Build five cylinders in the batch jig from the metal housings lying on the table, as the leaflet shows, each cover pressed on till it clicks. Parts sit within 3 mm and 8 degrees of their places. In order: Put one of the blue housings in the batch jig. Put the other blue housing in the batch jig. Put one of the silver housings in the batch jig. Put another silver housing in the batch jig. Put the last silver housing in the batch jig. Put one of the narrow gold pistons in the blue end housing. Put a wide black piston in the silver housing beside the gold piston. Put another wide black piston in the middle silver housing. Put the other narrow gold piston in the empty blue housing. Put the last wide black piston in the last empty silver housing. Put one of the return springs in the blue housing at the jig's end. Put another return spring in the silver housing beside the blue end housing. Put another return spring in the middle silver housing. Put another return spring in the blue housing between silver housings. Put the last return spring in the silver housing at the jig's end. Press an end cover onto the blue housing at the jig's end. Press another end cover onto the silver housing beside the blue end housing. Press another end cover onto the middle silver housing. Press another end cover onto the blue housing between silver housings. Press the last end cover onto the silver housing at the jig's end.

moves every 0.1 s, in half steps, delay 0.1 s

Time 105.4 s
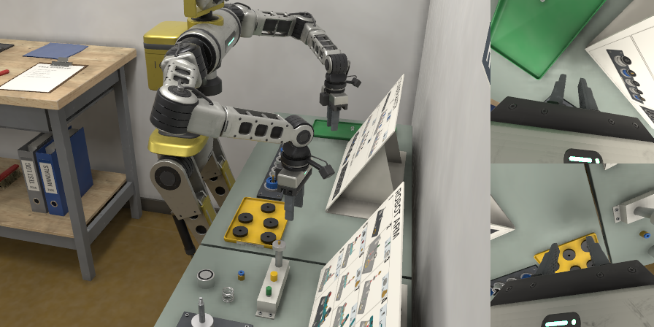C529 R532679524500600500456500410052e467601503 L577683656500600500524500403024e554616723

L570502581
L569506578
L563512573
L541528547
L517540520
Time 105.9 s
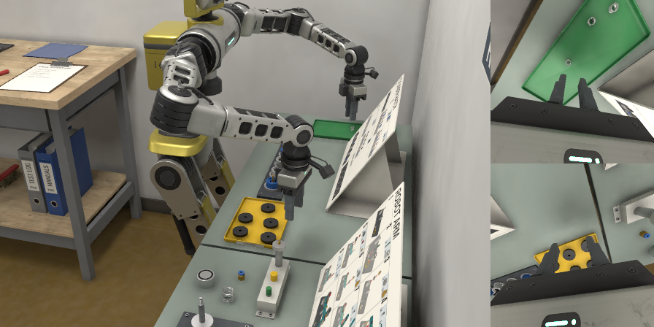C529 R532679524500600500456500410052e467601503 L596685677500600499524499403024e550615730

L503530503
hold
hold
hold
L500500500
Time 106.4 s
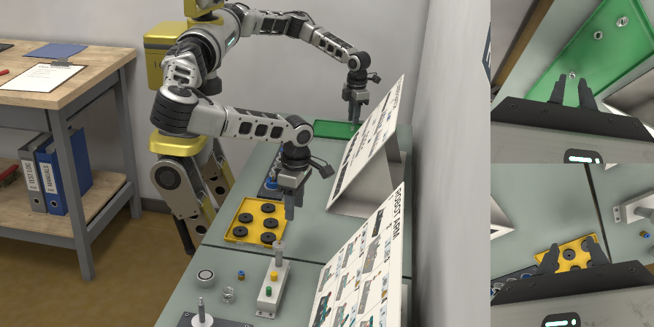C529 R532679524500600500456500410052e467601503 L598690679500600500524500403024e550617730

L500502500
L500516500
L500528500e503506494
L500526500e505500494
L500516500e504500496
L500508500e499506499
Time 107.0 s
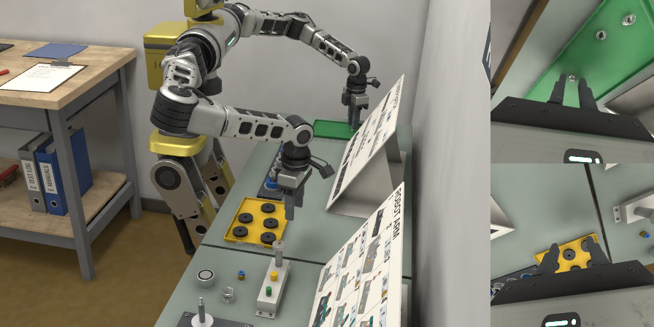C529 R532679524500600500456500410052e467601503 L599695679500600500524500403024e550618729

hold
hold
hold
L500500500500500500484
hold
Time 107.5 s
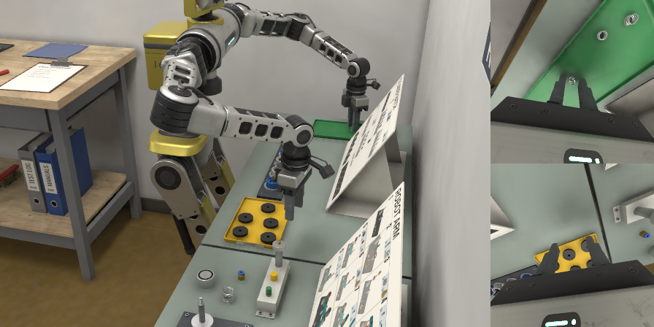C529 R532679524500600500456500410052e467601503 L599696679500600500524500403024e550619728

hold
hold
L499488499
L499466499
L491446492
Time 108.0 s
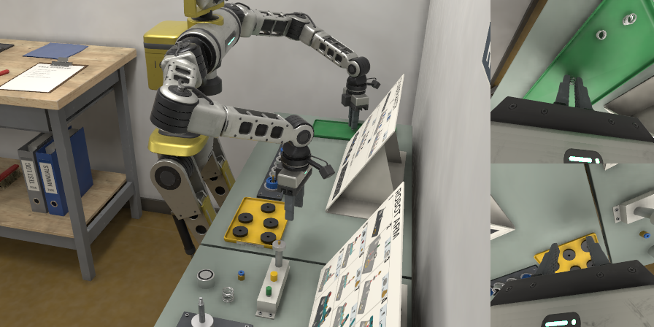C529 R532679524500600500456500410052e467601503 L598694679500600500524500403011e550618729

L476432476
L456442456
L437470438
L427492429e513500482
L424500426e518504473
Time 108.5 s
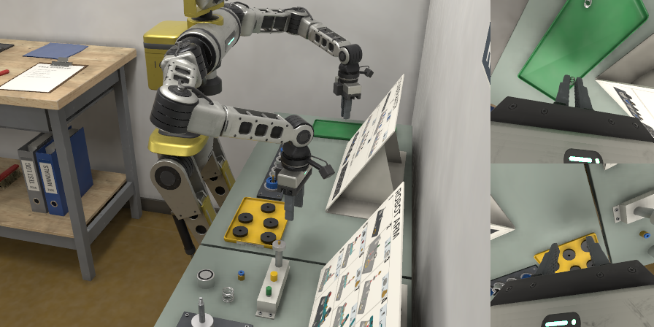C529 R532679524500600500456500410052e467601503 L587681668500600500524500403011e550614730

L424500423e521508468
L422502425e523512459
L424502426
L424500426
L425500425
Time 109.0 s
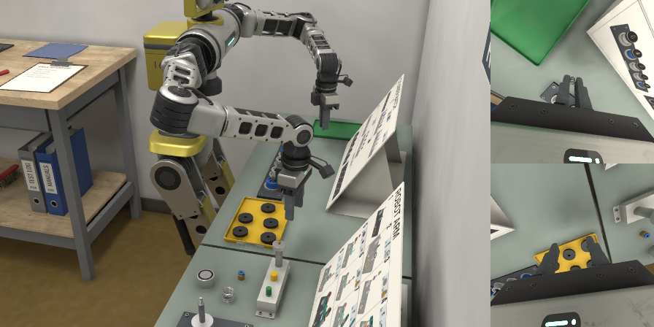C529 R532679524500600500456500410052e467601503 L566682648500600500524500403011e556617721

L424500426
L424500426
L424500426e519516413
L425500425
L427500426
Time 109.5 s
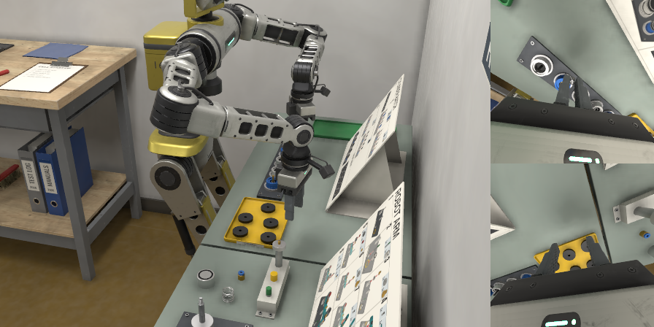C529 R532679524500600500456500410052e467601503 L545682628500600500524500403011e562622701

L436504437
L452508454
L473508473
L490504491
L499502499
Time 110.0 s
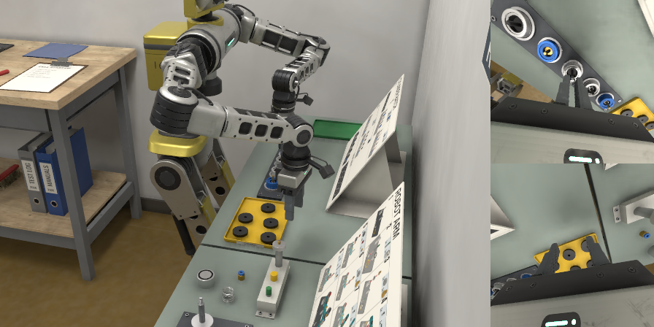C529 R532679524500600500456500410052e467601503 L532683615500600500524500403011e562627681

hold
hold
L501506501
L501514501
L500520500
L500524500
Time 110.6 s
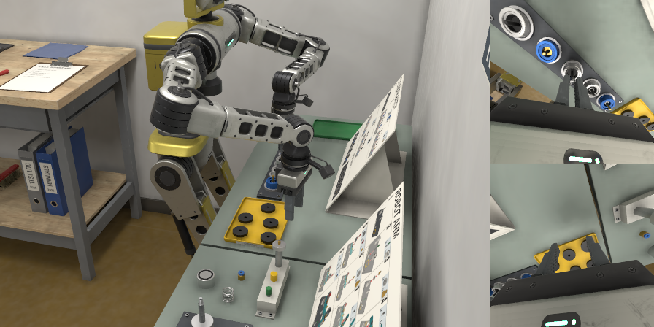C529 R532679524500600500456500410052e467601503 L532684615500600500524500403011e561628682

L500526500
L500526500500500500509
L500516500
hold
hold
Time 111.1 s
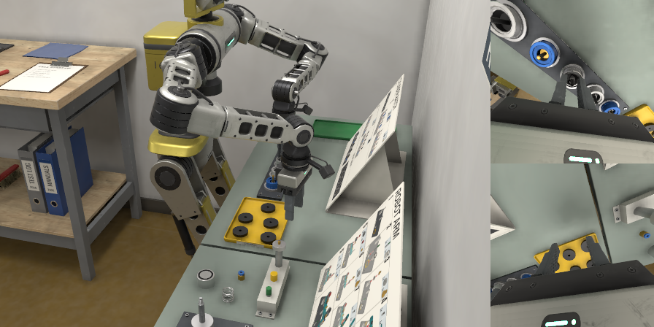C529 R532679524500600500456500410052e467601503 L532691615500600500524500403020e560631682

L500496500
L503478503e506482500
L506460511500498500504
L521466540500494500500
L536482570501490501500
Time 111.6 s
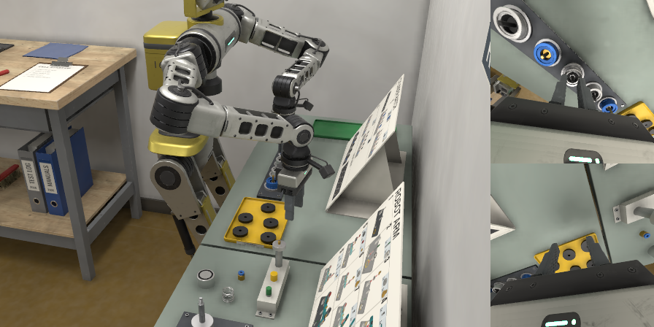C529 R532679524500600500456500410052e467601503 L533686616500600500525500403024e561628683

L547492588500488500500
L548498594500486500500
L549500595500486500500
L550502594501486501500e470472602
L555502592501486501500e464468594
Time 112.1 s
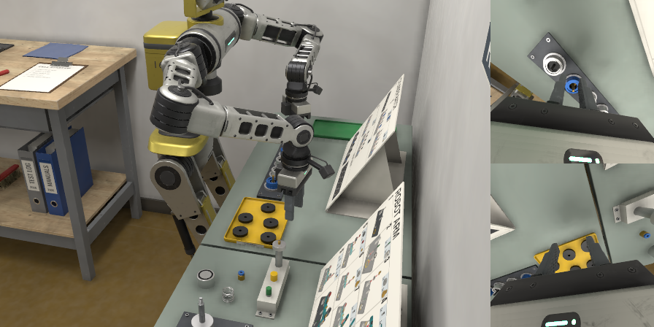C529 R532679524500600500456500410052e467601503 L545683639500600499536499407024e558623710

L557500589501488499500
L567500581501486499500
L576500574500486500500
L586500563500486500500
L592500550500484500500
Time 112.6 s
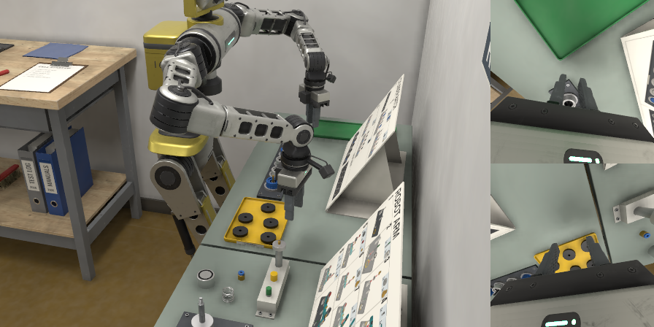C529 R532679524500600500456500410052e467601503 L562684662500600500548500412024e548616732

L598500540501484499500
L602500530501486499500
L603500523500488500500e524494473
L605500521500488500500
L605498521501486499500
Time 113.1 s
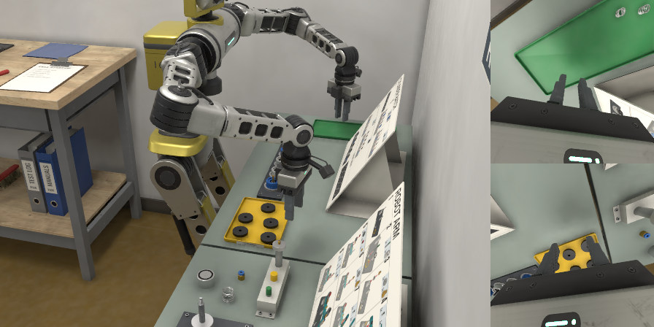C529 R532679524500600500456500410052e467601503 L589684673499600500559500419024e549615731

L603500520501486499500
L600506520501486499500
L590514516500488497500
L556530510
L523540504501498499500
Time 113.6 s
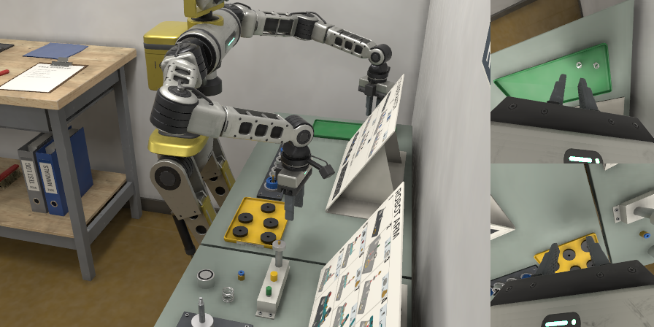C529 R532679524500600500456500410052e467601503 L617685678499600500569500428024e558616717

L504530501
hold
hold
L500500500
L500502500
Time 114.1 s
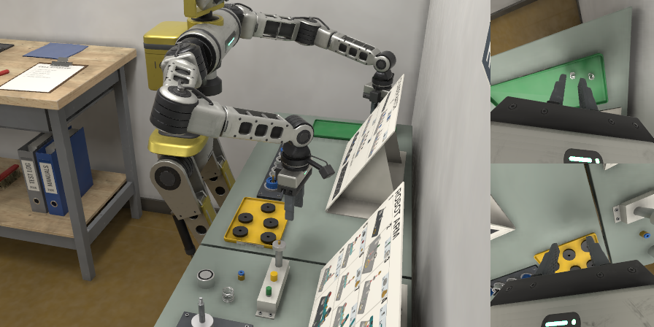C529 R532679524500600500456500410052e467601503 L620691678500600500570500428024e559619713

L501516499
L501528499
L500526500
L500516500
L500508500
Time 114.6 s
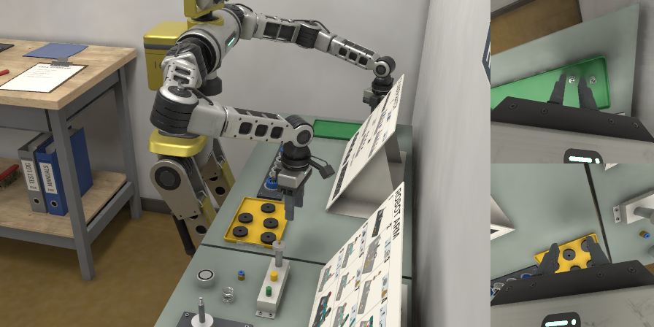C529 R532679524500600500456500410052e467601503 L620695678500600500570500428024e559621712

hold
hold
L500500500500500500485
hold
hold
hold
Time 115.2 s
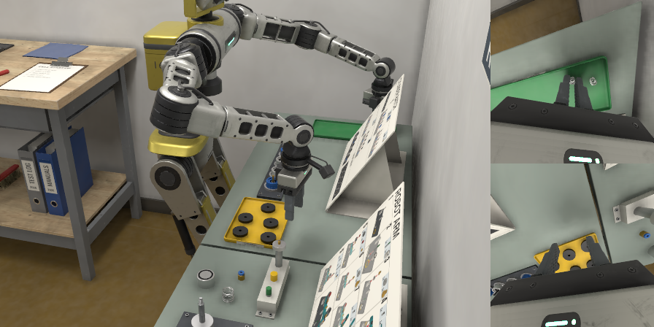C529 R532679524500600500456500410052e467601503 L620696678500600500570500428011e559622712

L500496500e503490500
L500480500500500500497
L499458499
L484440491
L466432481
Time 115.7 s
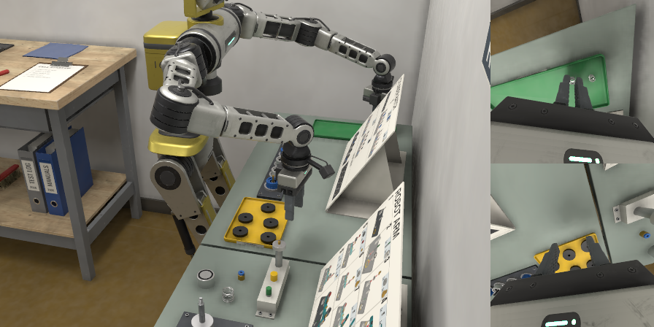C529 R532679524500600500456500410052e467601503 L620692678500600500570500428011e559619713

L446452468500508500500
L431482460499516501500
L420498455500520503500
L412500451501518501500e490494520
L411500450500516500500
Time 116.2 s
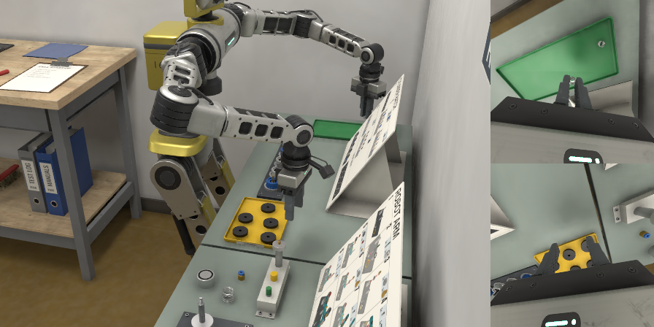C529 R532679524500600500456500410052e467601503 L604681669500600500562500422011e555615722

L412500448499516501500
L412502448499516501500
L412502448499516501500
L414500449500516503500
L414500449500516503500
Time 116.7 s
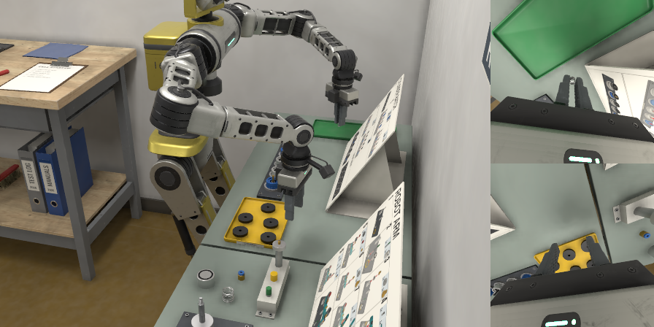C529 R532679524500600500456500410052e467601503 L580681656501600500549499413011e555616723

L412502448500516500500e514508469
L411502450500516500500e516508464
L414500449500516500500e517512457
L414500449499516501500e517516448
L414500449499514501500
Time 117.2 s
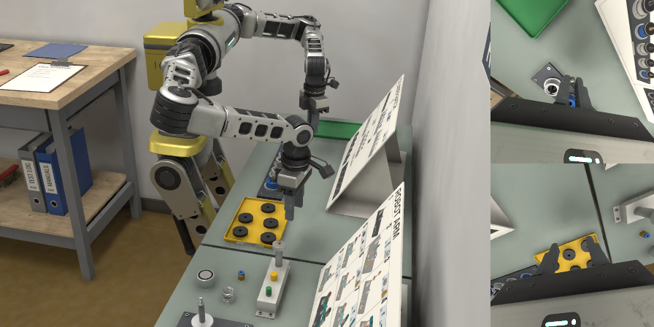C529 R532679524500600500456500410052e467601503 L556682642501600500536500407011e559618714

L418500453501514501500
L437506465501512501500
L461510478500508500500
L484508491
L496502496499500501500
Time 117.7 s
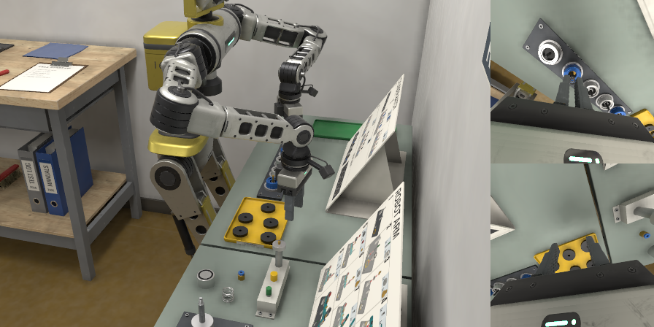C529 R532679524500600500456500410052e467601503 L537683631501600500525500403011e562623699

hold
hold
R495502512500508500500 L501506501
R489504525500516500500 L501514501
R482506538500524500500 L500520503
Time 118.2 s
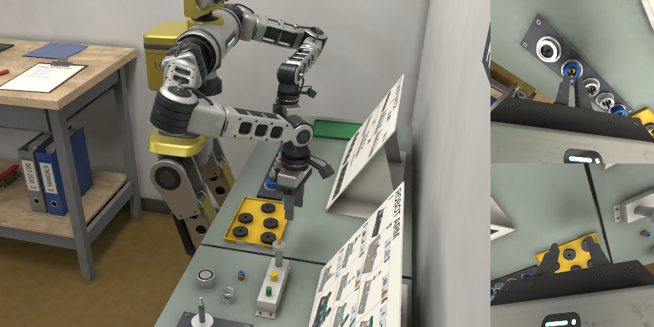C529 R532679525500600500454500411052e467601503 L537683631500600500525500403011e561624699

R477508549500530500500 L500526503
R476508554500534500500 L501528501
R475506555500536500500 L500524500500500500509
R475508555500536500500 L500514500
R475508555500534500500
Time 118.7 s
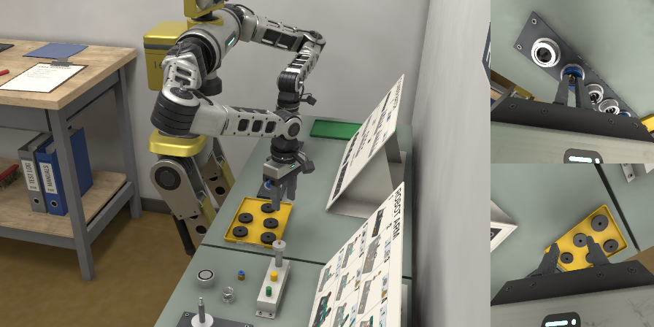C529 R526681538500600500431500428052e468602503 L537690631500600500525500403021e560627699

R476508557501534501500
R475508555501536501500 L500496500
R479512548501532499500 L501478501
R484520536501526499500 L508460509500500500504
R488534522500516500500 L528466541e498464550
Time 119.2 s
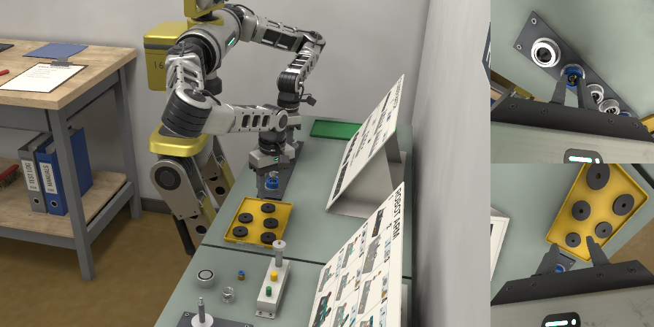C529 R519684553500600500412500453052e474603503 L537689632500600500524500403020e560627699

R495540512 L545482573e485462589
R499526504 L556494588e470470602
L560498589e462472600
L567498584e459470584
L572500578
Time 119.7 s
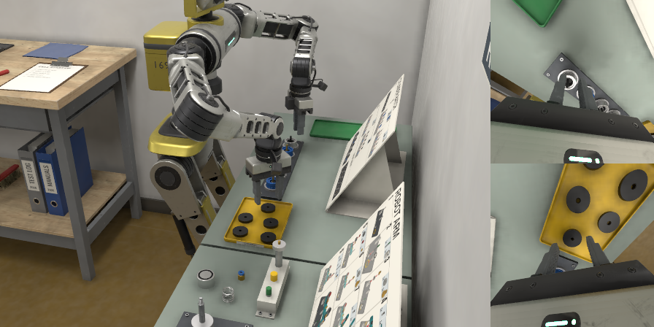C529 R518691556500600500409500459052e479605504 L549684650500600500525500403024e555618721

L583502566
L592500556
L599500543
L602500530
L606500520
